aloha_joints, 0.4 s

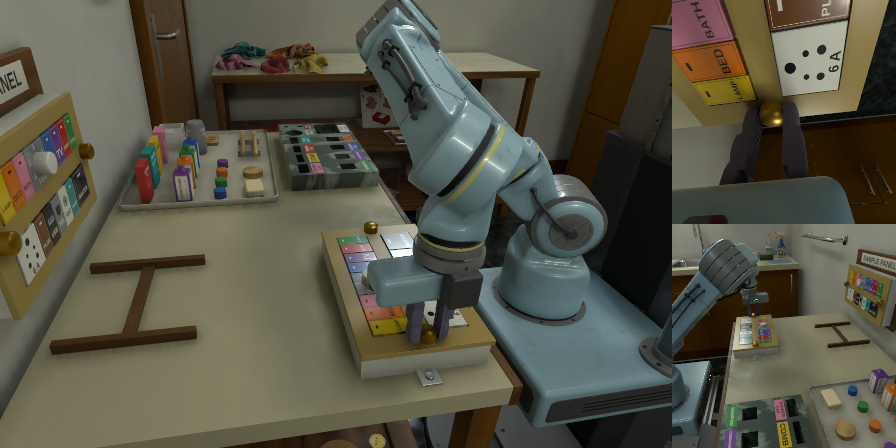R joints -160 -48 -89 114 -76 89 -31, 390 250 54, 0 0 -100, -100 -7 0, 21. Torso joints 321. Camera 576 600 388, -17 -86 -48, -98 19 2
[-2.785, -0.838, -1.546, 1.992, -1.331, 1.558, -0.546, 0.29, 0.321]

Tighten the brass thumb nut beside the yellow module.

[-2.817, -0.773, -1.622, 1.966, -1.255, 1.496, 0.262, 0.22, 0.320]
